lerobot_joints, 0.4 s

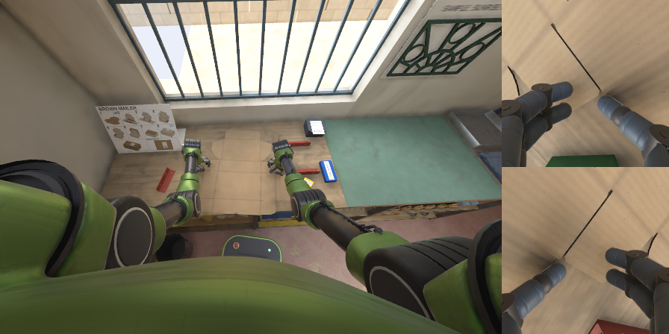R joints -16 26 50 -11 -93 -33, 586 -74 26, 21 25 -94, 61 72 33, 38, tips 0 -28 146, 12 27 147, -12 27 147. L joints 17 17 62 -18 -91 -55, 547 355 23, 26 -21 -94, -72 61 -33, 24, tips 0 21 146, 12 -20 146, -12 -20 146. Torso joints 762. Base. Camera 97 9 948, 46 6 -88, 12 -99 0
{"right_j1.pos": -15.7, "right_j2.pos": 25.9, "right_j3.pos": 49.7, "right_j4.pos": -11.5, "right_j5.pos": -93.0, "right_j6.pos": -32.9, "right_grip.pos": 30, "right_thumb_x.pos": 0.0, "right_thumb_y.pos": -27.6, "right_thumb_z.pos": 145.9, "right_index_x.pos": 11.5, "right_index_y.pos": 27.5, "right_index_z.pos": 146.8, "right_middle_x.pos": -11.5, "right_middle_y.pos": 27.5, "right_middle_z.pos": 146.8, "left_j1.pos": 16.5, "left_j2.pos": 17.4, "left_j3.pos": 62.2, "left_j4.pos": -17.6, "left_j5.pos": -90.8, "left_j6.pos": -55.4, "left_grip.pos": 19, "left_thumb_x.pos": 0.0, "left_thumb_y.pos": 20.7, "left_thumb_z.pos": 145.5, "left_index_x.pos": 11.5, "left_index_y.pos": -20.4, "left_index_z.pos": 146.3, "left_middle_x.pos": -11.5, "left_middle_y.pos": -20.4, "left_middle_z.pos": 146.3, "t1.pos": 761.5, "forward.pos": 0.0, "left.pos": 0.0, "turn_left.pos": 0.0}

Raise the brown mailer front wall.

{"right_j1.pos": -15.1, "right_j2.pos": 26.1, "right_j3.pos": 49.2, "right_j4.pos": -13.3, "right_j5.pos": -91.6, "right_j6.pos": -38.3, "right_grip.pos": 36, "right_thumb_x.pos": 0.0, "right_thumb_y.pos": -35.3, "right_thumb_z.pos": 146.8, "right_index_x.pos": 11.5, "right_index_y.pos": 27.8, "right_index_z.pos": 146.9, "right_middle_x.pos": -11.5, "right_middle_y.pos": 27.8, "right_middle_z.pos": 146.9, "left_j1.pos": 16.7, "left_j2.pos": 10.3, "left_j3.pos": 71.6, "left_j4.pos": -16.4, "left_j5.pos": -94.7, "left_j6.pos": -51.1, "left_grip.pos": 25, "left_thumb_x.pos": 0.0, "left_thumb_y.pos": 28.1, "left_thumb_z.pos": 147.1, "left_index_x.pos": 11.5, "left_index_y.pos": -20.5, "left_index_z.pos": 146.2, "left_middle_x.pos": -11.5, "left_middle_y.pos": -20.5, "left_middle_z.pos": 146.2, "t1.pos": 761.2, "forward.pos": 0.1, "left.pos": 0.0, "turn_left.pos": 0.0}
